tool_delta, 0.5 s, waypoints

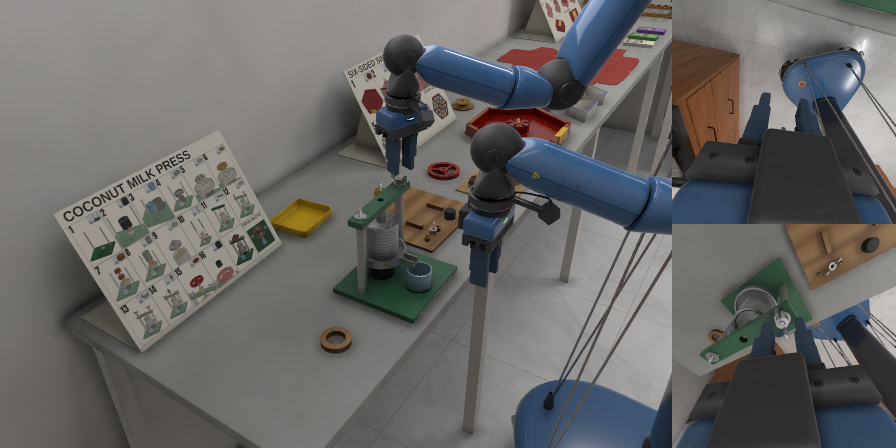R 102 551 1082, -2 100 0, 83 2 56, 28. L 213 606 788, 0 100 0, 57 0 82, 34. Base. Camera 788, -3 54 84, 100 6 0

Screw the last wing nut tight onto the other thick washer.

R511553508507504432500 L500500500 B500500500
